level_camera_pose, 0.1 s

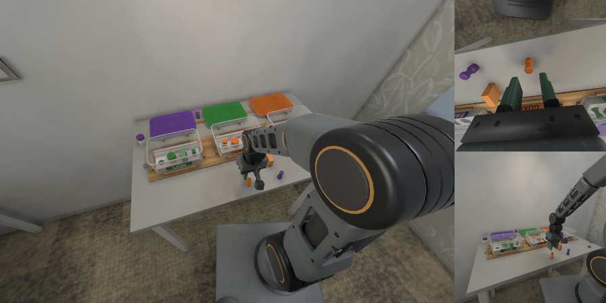R 85 560 333, 0 100 0, -95 0 -30, 34. Base. Head -2 52. Camera 642, 0 79 61, 100 0 0
R521640333500600500405500470034 B500500500 E500500

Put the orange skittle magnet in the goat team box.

R522641332500600500405500470034 E499500
